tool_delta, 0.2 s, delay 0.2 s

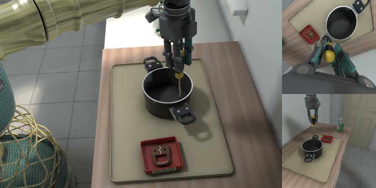R 74 570 652, 6 100 -6, 68 0 73, 27. Camera 836, -4 73 68, 100 5 0

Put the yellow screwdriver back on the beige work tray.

R555486500489489422491
